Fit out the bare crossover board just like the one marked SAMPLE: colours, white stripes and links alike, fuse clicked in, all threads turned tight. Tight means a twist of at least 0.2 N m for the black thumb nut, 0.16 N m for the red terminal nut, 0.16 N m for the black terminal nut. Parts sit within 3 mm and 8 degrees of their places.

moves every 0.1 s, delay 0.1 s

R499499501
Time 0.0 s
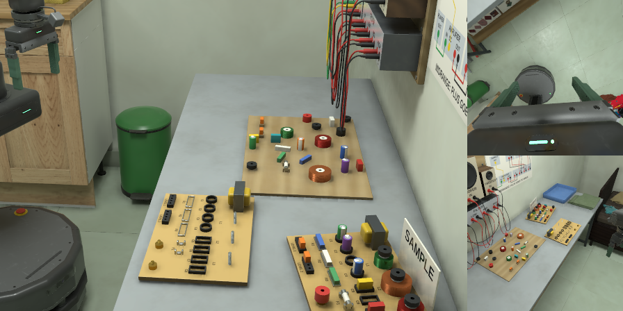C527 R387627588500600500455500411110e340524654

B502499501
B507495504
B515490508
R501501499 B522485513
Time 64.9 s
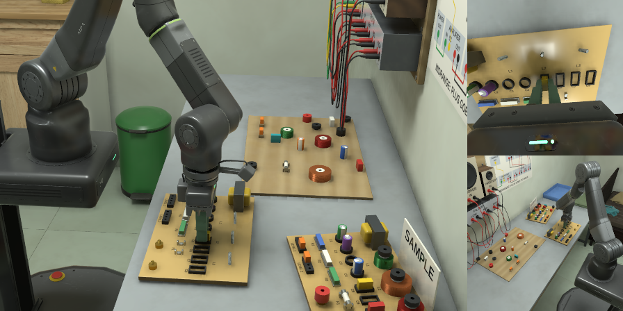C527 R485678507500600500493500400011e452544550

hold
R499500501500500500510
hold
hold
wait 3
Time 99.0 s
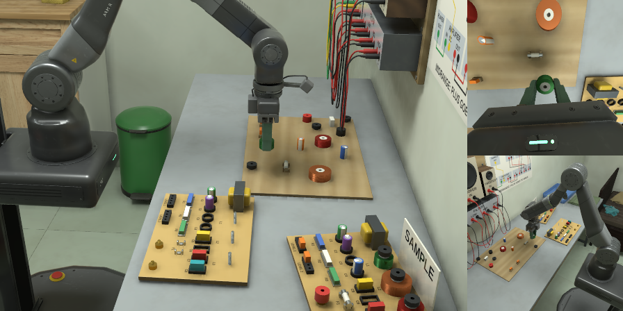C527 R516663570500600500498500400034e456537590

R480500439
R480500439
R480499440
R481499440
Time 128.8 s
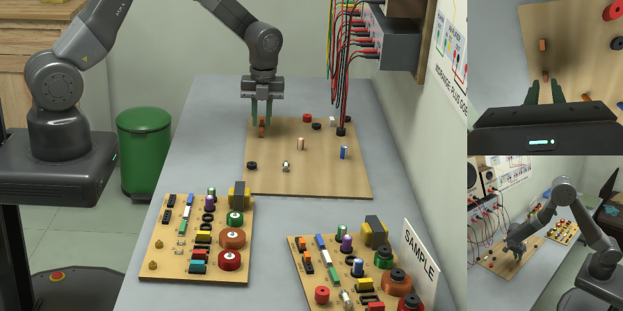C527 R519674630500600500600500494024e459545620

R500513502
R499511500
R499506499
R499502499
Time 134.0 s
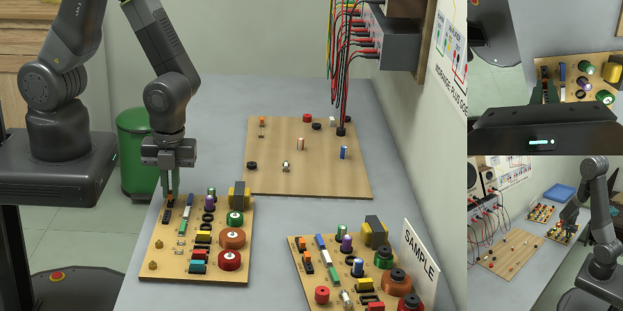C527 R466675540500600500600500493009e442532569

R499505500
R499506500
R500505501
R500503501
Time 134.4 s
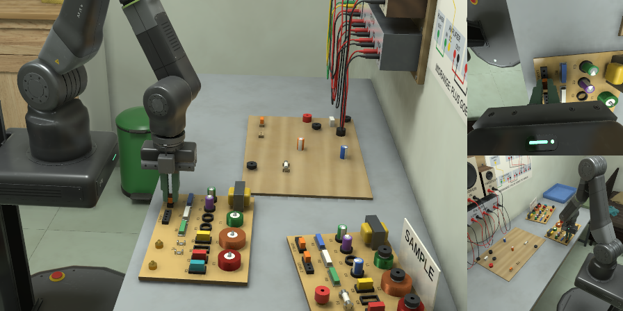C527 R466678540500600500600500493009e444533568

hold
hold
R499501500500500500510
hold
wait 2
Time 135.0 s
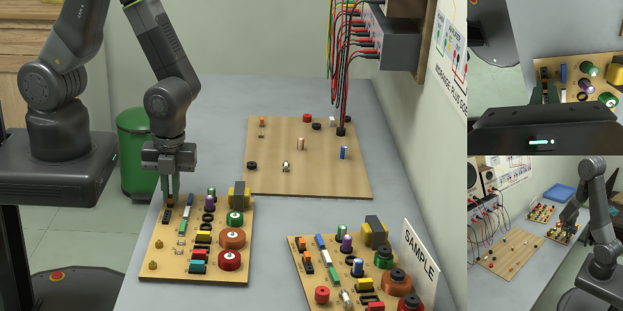C527 R466678540500600500600500493019e445534568

hold
hold
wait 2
R500492501
R500483502
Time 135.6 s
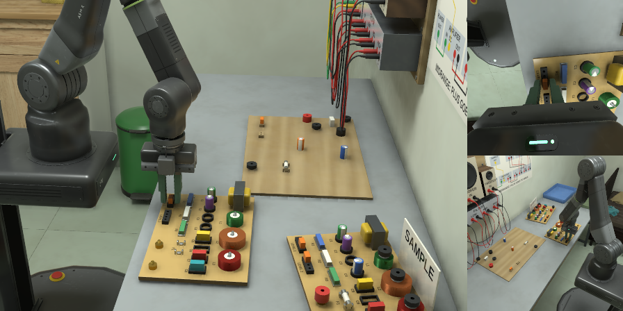C527 R466676540500600500600500493019e444533568

R501476504
R504473510500500500505
R512477526
R520484542
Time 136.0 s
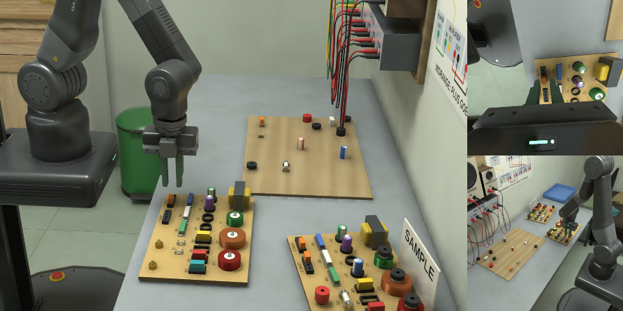C527 R470666548500600500600500493024e435527576

R525492553
R528497557
R528500558
R528500558
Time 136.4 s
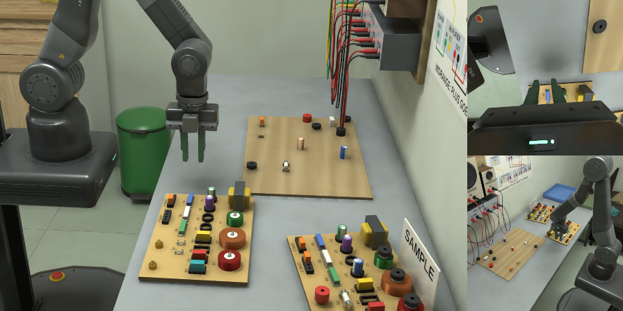C527 R481665569500600499600500493024e436527588

R528500558
R529500559501500499500
R528500559
R528500558
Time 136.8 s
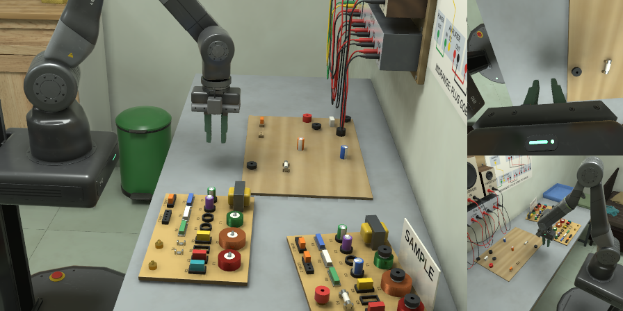C527 R493664594500600499600500493024e441529600

R529500558
R529500558
R528501558501499500500
R528501558
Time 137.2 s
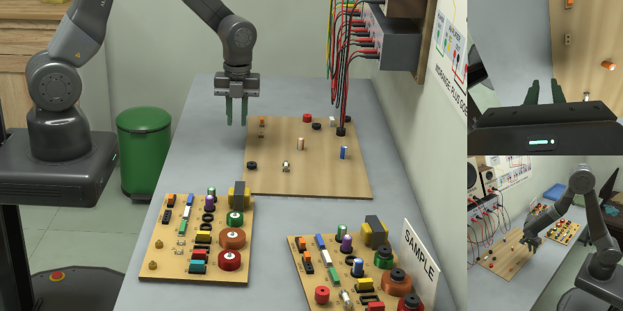C527 R505664618500600500600500493024e447534612

R528501558
R527502555
R523508548
R519515538
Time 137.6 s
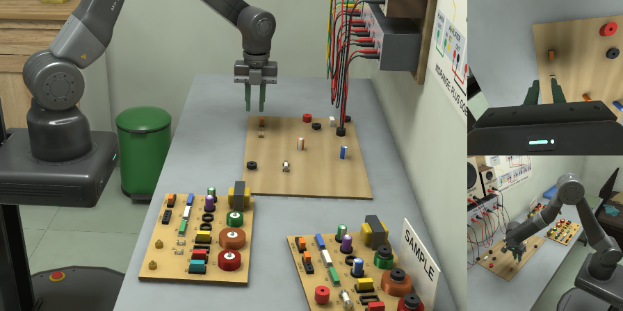C527 R517666642500600500600500494024e453542624

R511518523
R504517509
R500509501
hold
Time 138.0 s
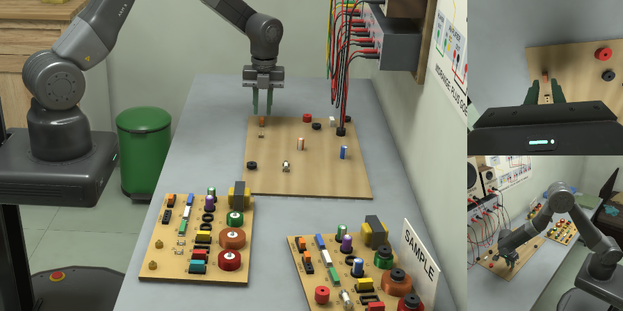C527 R520673648500600500600500494024e458548629

R499500499
hold
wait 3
R499498498
hold
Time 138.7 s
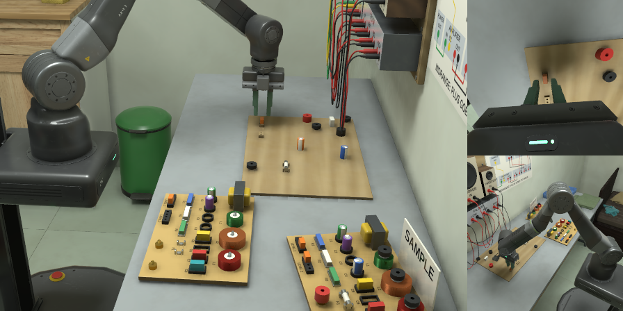C527 R520673648500600500600500494024e458548629

hold
hold
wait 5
R499505501
R499511502
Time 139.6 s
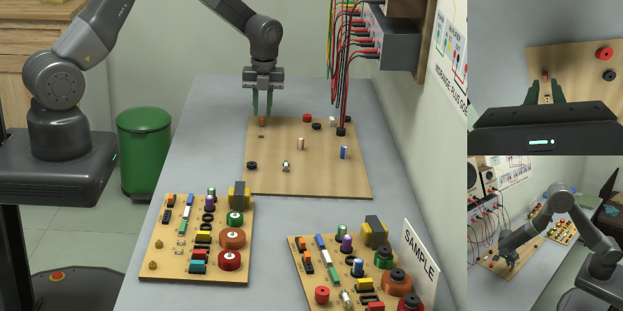C527 R520673648500600500600500494024e458548629

R499514501
R499511500
R499506499
hold
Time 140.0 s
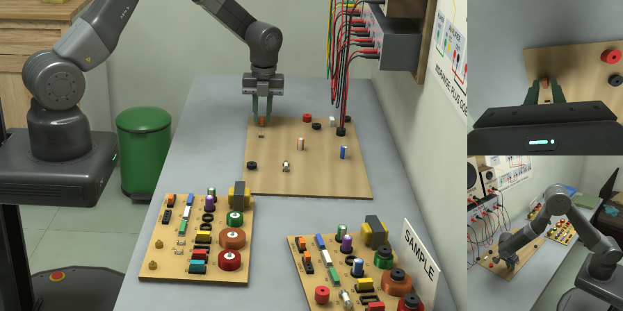C527 R520679648500600500600500494024e461551631

hold
R499499499500501500483
hold
hold
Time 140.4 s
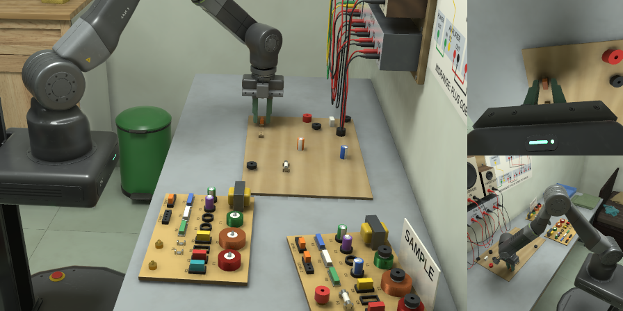C527 R520679648500600500600500493024e461551631

hold
hold
hold
hold
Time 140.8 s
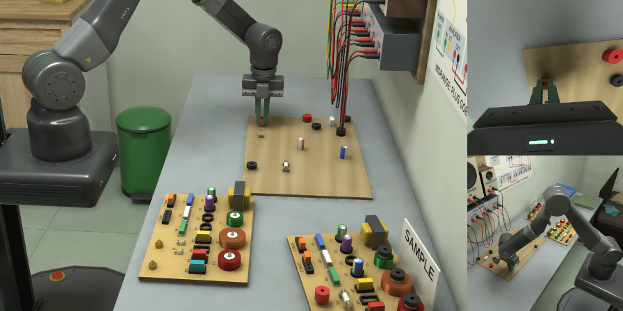C527 R520679648500600500600500493009e461551631

R500499500500500499497
hold
hold
R499495499
R499490499
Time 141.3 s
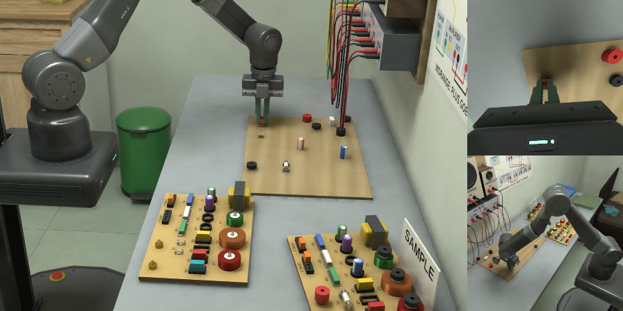C527 R520678648501600500600499493009e460550631

R499484499
R499479499
R497473496
R494471489500502501500
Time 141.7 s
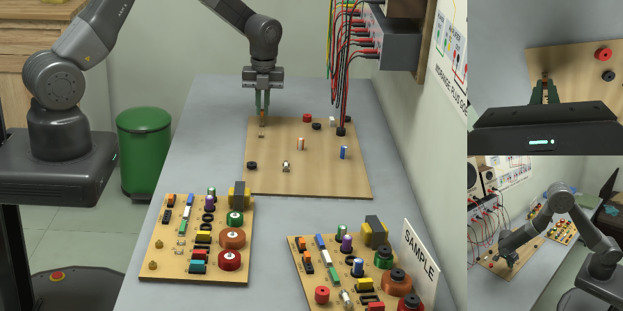C527 R520670648501600500600499493009e456546628

R488475474500514501500
R482483459500527500500
R478491451500535500500
R477497451500538500500
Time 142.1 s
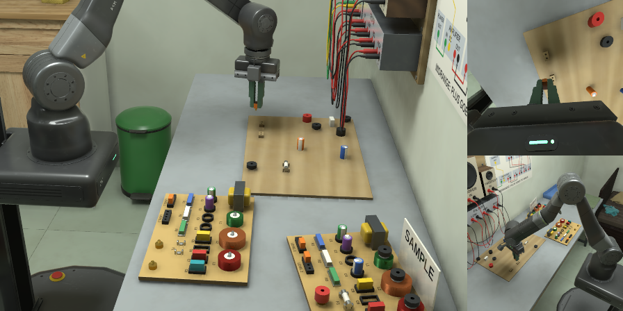C527 R512662630500600500588500453009e449538618

R477499451500539500500
R477499450500539500500
R477499450500539500500
R477500451499539500500
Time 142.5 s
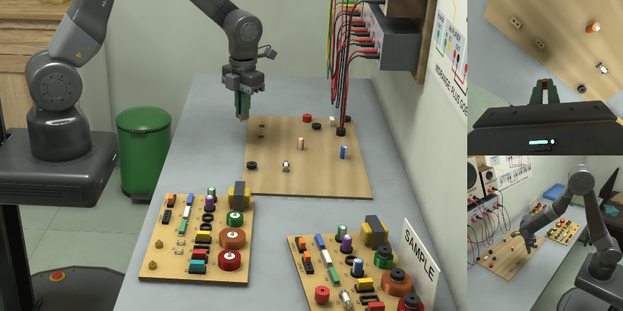C527 R503662612501600501554500416009e444532608

R477500451499539501500
R477499451500539501500
R477499451500539500500
R478499451499539500500
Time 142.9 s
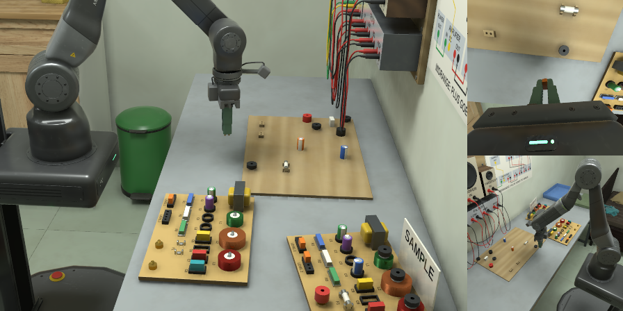C527 R494662591500600501499501400009e439529598

R478500451499539500500
R478499451499539500500
R477499451499539500500
R477500451500539500500
